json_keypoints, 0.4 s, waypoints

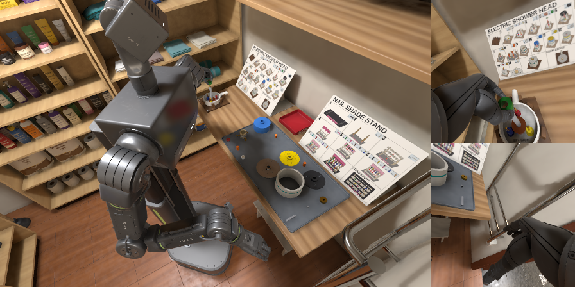R 380 -199 139, 0 0 -100, 100 0 0, 81, tips 13 -10 103, 18 89 104, 3 90 105, -11 90 102, -24 88 86. L -45 691 174, 30 -15 -94, -44 -90 0, 15, tips 13 -21 104, 13 -59 105, 5 -38 53, -8 -36 47, -19 -35 43. Base. Camera 399 -407 925, -26 60 -75, 96 27 -11
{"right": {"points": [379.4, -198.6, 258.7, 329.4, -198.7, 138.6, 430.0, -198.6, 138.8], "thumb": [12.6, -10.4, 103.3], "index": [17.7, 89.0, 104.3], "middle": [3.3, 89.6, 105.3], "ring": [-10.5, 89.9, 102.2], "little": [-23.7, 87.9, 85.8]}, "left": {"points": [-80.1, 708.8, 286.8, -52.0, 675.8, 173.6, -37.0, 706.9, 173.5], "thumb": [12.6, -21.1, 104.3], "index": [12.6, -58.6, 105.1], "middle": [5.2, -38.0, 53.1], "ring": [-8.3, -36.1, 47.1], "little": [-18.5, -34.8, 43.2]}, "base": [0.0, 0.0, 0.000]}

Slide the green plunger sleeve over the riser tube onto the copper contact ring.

{"right": {"points": [379.4, -198.6, 258.8, 329.2, -198.7, 138.7, 429.8, -198.6, 138.8], "thumb": [12.5, -10.3, 103.3]}, "left": {"points": [-79.5, 710.6, 221.1, -48.7, 682.4, 108.1, -38.7, 700.2, 108.2], "thumb": [13.4, -29.8, 102.4], "index": [13.6, -49.9, 103.1], "middle": [5.2, -38.0, 53.0], "ring": [-8.4, -36.2, 46.8], "little": [-18.3, -34.9, 43.3]}, "base": [0.1, -0.2, 0.000]}
